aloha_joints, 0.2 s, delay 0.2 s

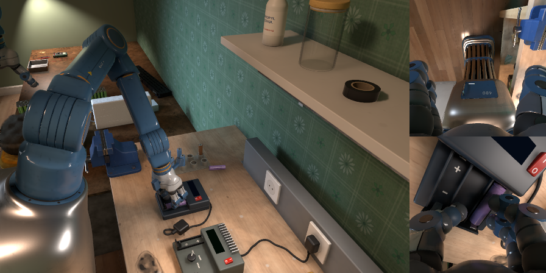R joints 14 69 -58 137 137 39 -25, 133 -429 58, -6 -17 -98, -86 -50 14, 24, tips 0 -25 116, 16 22 116, -15 23 117. L joints -33 34 -7 96 -16 60 126, 448 -6 382, 0 0 -100, 0 -100 0, 115, tips 0 72 116, 15 -71 117, -15 -71 117. Torso joints 392. Camera -625 -254 787, 79 -30 -54, -35 -94 1
[-0.584, 0.600, -0.126, 1.683, -0.278, 1.043, 2.207, 1.00, 0.000, 0.072, 0.116, 0.015, -0.071, 0.117, -0.015, -0.071, 0.117, 0.239, 1.203, -1.004, 2.393, 2.385, 0.678, -0.429, 0.21, 0.000, -0.025, 0.116, 0.016, 0.022, 0.116, -0.015, 0.023, 0.117, 0.392]

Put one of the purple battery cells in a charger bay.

[-0.584, 0.599, -0.126, 1.683, -0.278, 1.043, 2.207, 1.00, 0.000, 0.072, 0.116, 0.015, -0.071, 0.117, -0.015, -0.071, 0.117, 0.238, 1.179, -1.012, 2.404, 2.359, 0.677, -0.429, 0.23, 0.000, -0.024, 0.116, 0.014, 0.024, 0.119, -0.015, 0.022, 0.117, 0.392]
